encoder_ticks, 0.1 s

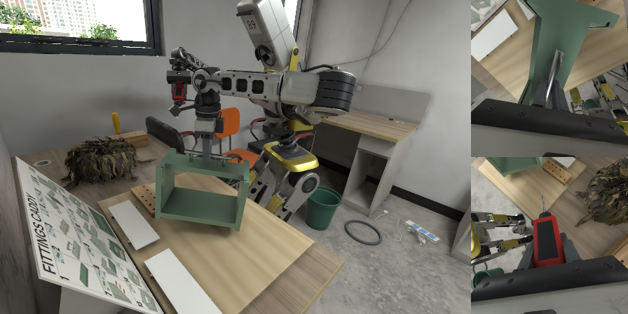R joints 80 79 -55 110 -61 89 -38, 385 -281 300, 13 52 -84, 96 -27 -2, 42. L joints 124 55 -115 109 109 -88 24, 409 249 242, 0 0 -100, -43 -90 0, 11. Torso joints 355. Base. Camera 587 832 533, -38 -82 -43, -92 39 6
2957,2949,1420,3299,1356,3063,1618,42,3463,2675,742,3291,3290,1047,2325,11,355,0,0,2048

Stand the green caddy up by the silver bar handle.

2957,2952,1421,3300,1358,3062,1617,32,3468,2677,742,3298,3294,1050,2432,2,355,0,0,2048
